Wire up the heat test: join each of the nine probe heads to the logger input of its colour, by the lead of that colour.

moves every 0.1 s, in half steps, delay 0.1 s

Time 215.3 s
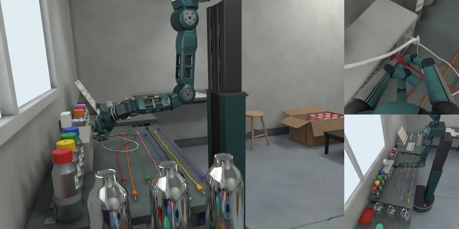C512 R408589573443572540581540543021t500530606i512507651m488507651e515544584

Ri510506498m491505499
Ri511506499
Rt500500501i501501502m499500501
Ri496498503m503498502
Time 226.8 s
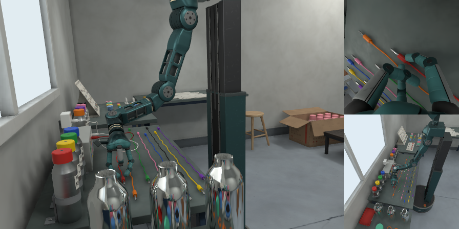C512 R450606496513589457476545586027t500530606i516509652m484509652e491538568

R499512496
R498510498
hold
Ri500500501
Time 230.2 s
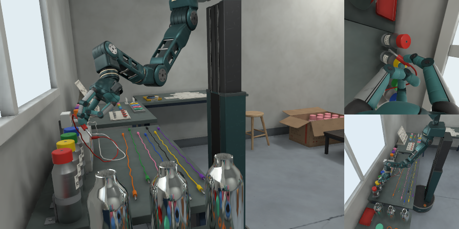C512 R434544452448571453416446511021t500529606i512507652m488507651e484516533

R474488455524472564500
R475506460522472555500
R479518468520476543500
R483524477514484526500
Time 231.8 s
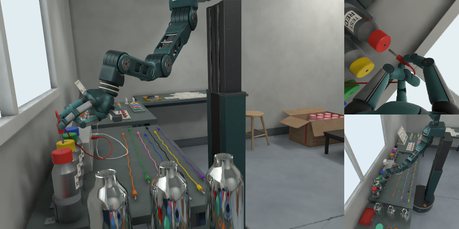C512 R425544438427545450462411475021t500530606i512507652m488507651e489508522

R490520494
R493522495
R498516498
R500514502502500500500
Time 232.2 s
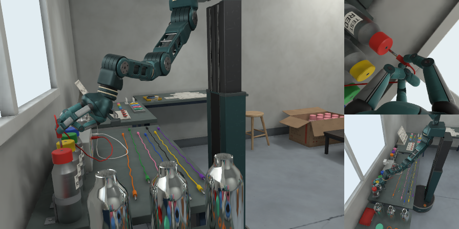C512 R424548437426545450462411475021t500530606i512507652m488507651e488506521

R500512502
R502510502
R502510502
R502508502
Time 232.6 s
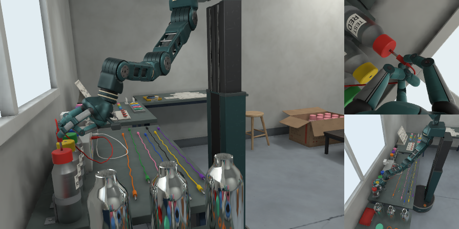C512 R424550437427546450462411474021t500530606i512507652m488507651e488506521

hold
hold
hold
R500502500
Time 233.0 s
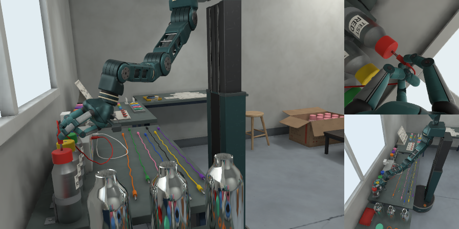C512 R424551437427546450462411474021t500529607i512507652m488507651e488507521

R500506500
R500510500
R500514502
R500516502
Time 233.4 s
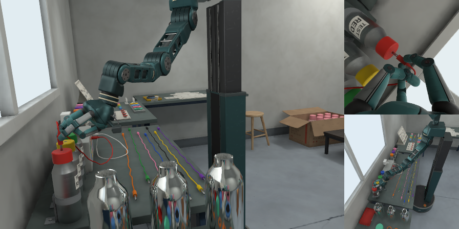C512 R424552437426545450463411474021t500530606i512507651m488507651e488506521

R500518500
hold
hold
hold
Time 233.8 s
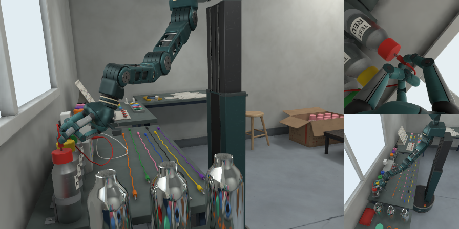C512 R424554437426545450463411474021t500530606i512507651m488507651e488506521

Ri503502500m497502500
Rt500500499i507504500m493504500
Ri509505499m491505499
hold
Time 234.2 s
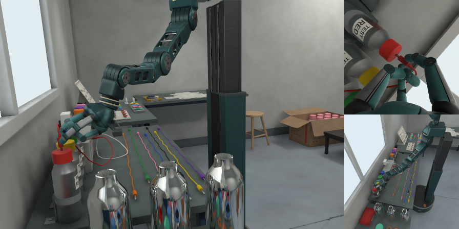C512 R424555437427546450462411474027t500529606i516509651m484509651e488506521

Ri500500501m500500501
Rt500500501i497498502m503498502
Ri495497501m504497502
hold
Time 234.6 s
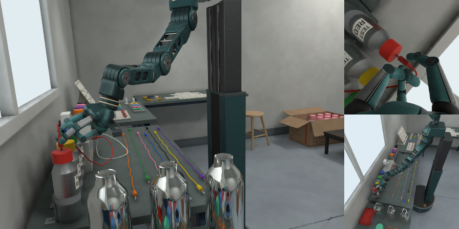C512 R424555437427546450462411474030t500530606i517510652m483510652e488506521

Ri498499500
hold
hold
R498488500
R498478500
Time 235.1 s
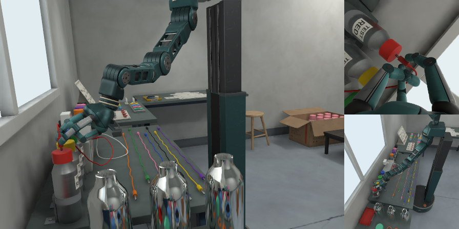C512 R424554437427546450462411474027t500530606i515509652m484509653e488506521

R498476498
R498484498
R498490498
hold
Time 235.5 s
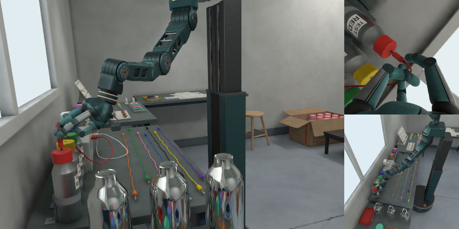C512 R424550437427546450462411474027t500529607i515509652m484509653e488506521

hold
hold
Ri488493497m512493497
hold
hold
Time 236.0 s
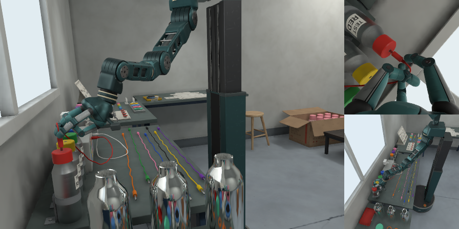C512 R424550437427546450462411474018t500530606i510506652m490506652e488505521

Ri490494497m510494497
Ri486492493m515491493
Ri483490491m517490491
R498502500500500500500i481489488m520489487
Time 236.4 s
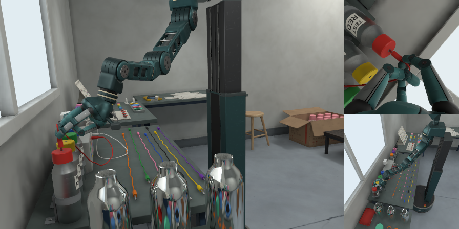C512 R424550437426546450462411474017t500529607i509505653m491505653e488505521

Rt500500499i479488485m521488485
hold
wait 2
R498506498
R498510498
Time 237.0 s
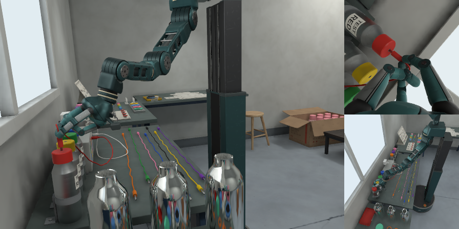C512 R424550437426545450463411474016t500529606i508505653m492505653e488505521

R498516498
R498522500
R498528500
R498534500
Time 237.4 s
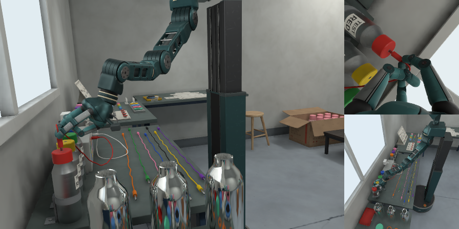C512 R424550437426544449463410475016t500529606i509505653m491505653e488505520

R498538500
R498542500
R496528499
Ri494497497m507496496
